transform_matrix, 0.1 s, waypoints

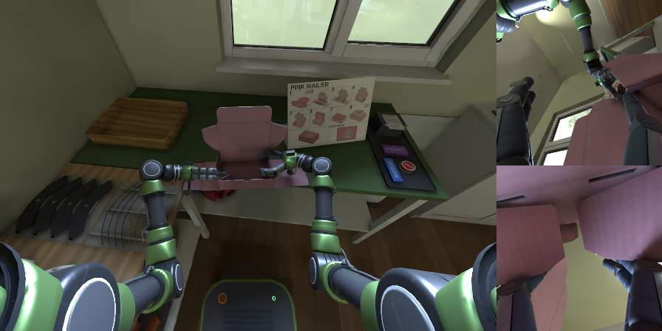R 591 -60 78, -3 98 -18, -100 -1 9, 71, tips 0 -44 146, 12 44 147, -12 43 147. L 499 109 131, -11 -99 11, 57 -15 -80, 126, tips 0 76 145, 12 -74 147, -12 -74 147. Base. Head 0 52. Camera 105 1 687, 61 0 -79, 0 -100 0
right matrix: -0.084 -0.996 -0.027 0.591 -0.179 -0.012 0.984 -0.060 -0.980 0.087 -0.177 0.078; gripper: 0.071; thumb: 0.000 -0.044 0.146; index: 0.012 0.044 0.147; middle: -0.012 0.043 0.147
left matrix: -0.812 0.574 -0.106 0.499 0.022 -0.151 -0.988 0.109 -0.583 -0.805 0.110 0.131; gripper: 0.126; thumb: 0.000 0.076 0.145; index: 0.012 -0.074 0.147; middle: -0.012 -0.074 0.147
base: 0.000 0.000 0.000
head: 0.001 0.909

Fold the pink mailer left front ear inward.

right matrix: -0.090 -0.995 -0.031 0.590 -0.158 -0.016 0.987 -0.059 -0.983 0.093 -0.156 0.068; gripper: 0.067; thumb: 0.000 -0.043 0.146; index: 0.012 0.042 0.147
left matrix: -0.803 0.596 -0.030 0.502 -0.065 -0.138 -0.988 0.120 -0.593 -0.791 0.149 0.155; thumb: 0.000 0.075 0.146
head: 0.005 0.914
